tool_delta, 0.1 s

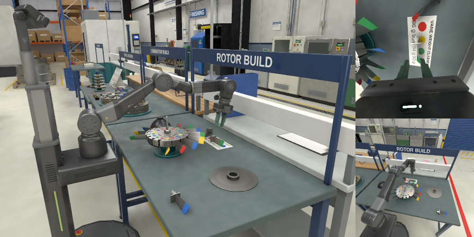R 225 479 1412, -22 97 -13, 84 25 47, 30. Base. Camera 593, -1 29 96, 100 3 0

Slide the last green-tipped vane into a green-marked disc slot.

R521513530500501502500 B500500500
